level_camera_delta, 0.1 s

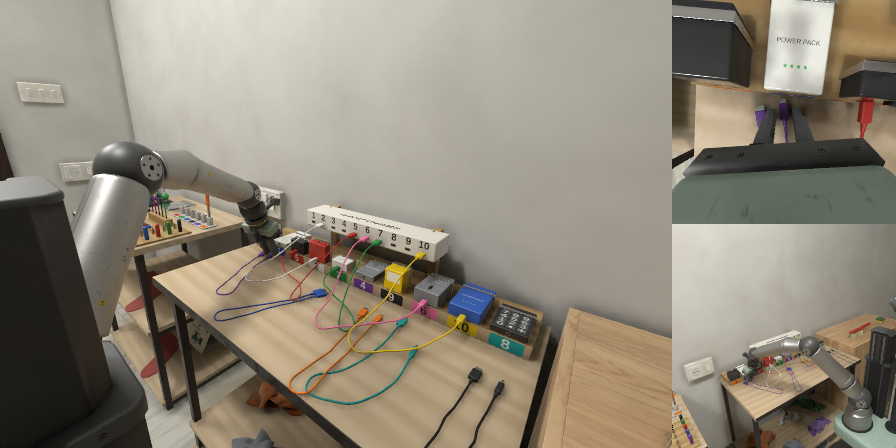R -209 402 919, 18 93 33, 87 0 -49, 24. Base. Camera 423, 1 31 95, 100 -2 0

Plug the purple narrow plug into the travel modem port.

R500508500500500500500
